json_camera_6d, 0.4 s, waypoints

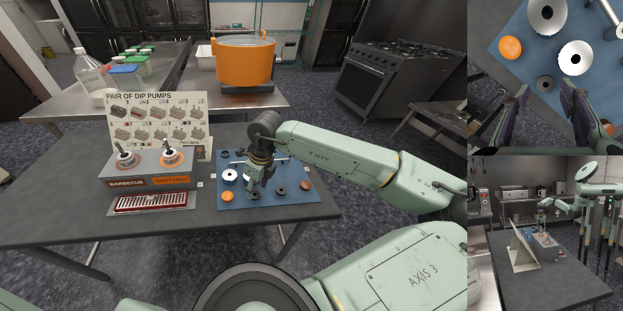R 75 112 564, -1 72 69, 63 -53 56, 55. Base. Camera 1335, 0 -72 -69
{"arm": {"position": [0.075, 0.112, 0.564], "rotation": [-0.773, -0.441, 0.457, 0.635, -0.529, 0.563], "gripper": 0.055}, "base": [0.000, 0.000, 0.000]}

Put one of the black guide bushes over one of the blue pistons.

{"arm": {"position": [0.076, 0.130, 0.581], "rotation": [-0.768, -0.441, 0.464, 0.641, -0.531, 0.555], "gripper": 0.055}, "base": [0.000, 0.000, 0.000]}
